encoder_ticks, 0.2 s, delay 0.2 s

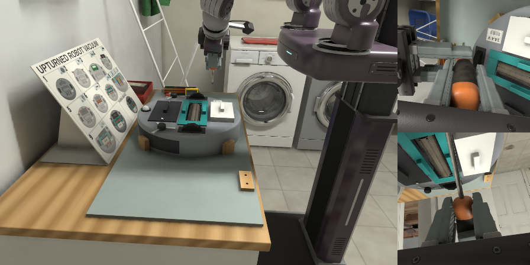R joints -7 4 62 91 75 46 -149, 367 4 215, 1 71 -71, -100 1 0, 26. L joints -2 10 42 106 68 46 -64, 368 29 242, -1 -67 -75, 12 74 -66, 30. Torso joints 797. Base. Camera 386 914 436, 2 -89 -46, -100 -4 3
1973,2094,2754,3088,2904,2577,353,26,2024,2165,2522,3251,2819,2571,1317,30,797,0,0,2048

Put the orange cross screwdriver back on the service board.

1974,2093,2755,3089,2904,2578,352,0,2024,2167,2522,3250,2819,2571,1317,52,797,0,0,2048
